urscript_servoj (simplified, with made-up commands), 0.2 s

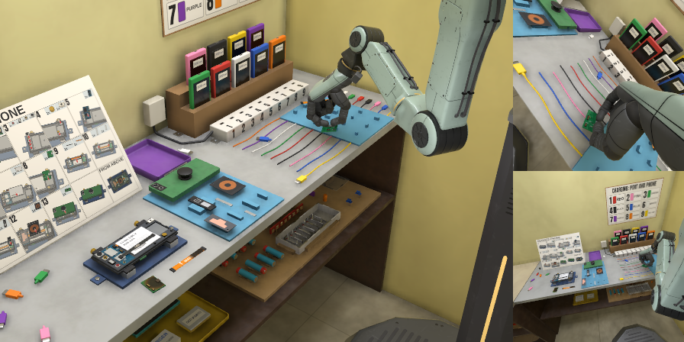R joints 33 -2 114 17 -93 -45, 445 -162 52, -19 -9 -98, 94 26 -20, 0, tips 23 43 129, 25 66 130, 8 54 76, -14 51 68. Torso joints 682. Camera -282 1248 874, 48 -70 -52, -82 -57 1
servoj([0.5739, -0.0355, 1.9961, 0.3032, -1.6318, -0.7844])
rq_move(255)
set_thumb([0.023, 0.043, 0.129])
set_index([0.025, 0.066, 0.130])
set_middle([0.008, 0.054, 0.076])
set_ring([-0.014, 0.051, 0.068])
set_torso([0.682])

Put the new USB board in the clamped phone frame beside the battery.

servoj([0.4506, -0.0977, 2.0508, 0.2761, -1.5629, -0.6398])
set_thumb([0.023, 0.050, 0.126])
set_index([0.026, 0.060, 0.128])
set_middle([0.008, 0.054, 0.077])
set_ring([-0.014, 0.052, 0.068])
